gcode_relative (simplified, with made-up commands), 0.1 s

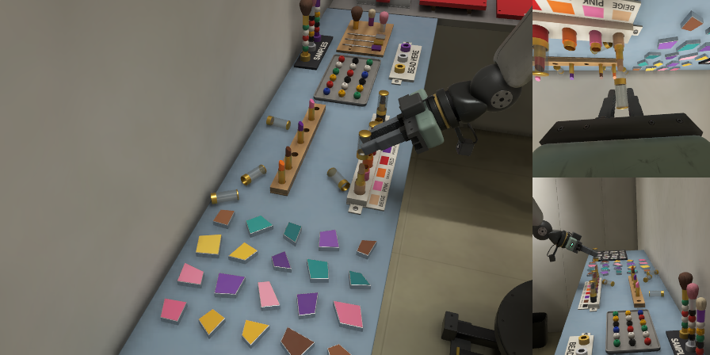R 586 234 132, 84 23 -50, -26 96 -1, 20. Base. Camera 500 1000 689, 26 -72 -64, -95 -32 -3

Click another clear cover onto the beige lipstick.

G91 G1 X0.4 Y0.5 Z-0.6 A0.0 B0.0 C0.0 S0.1
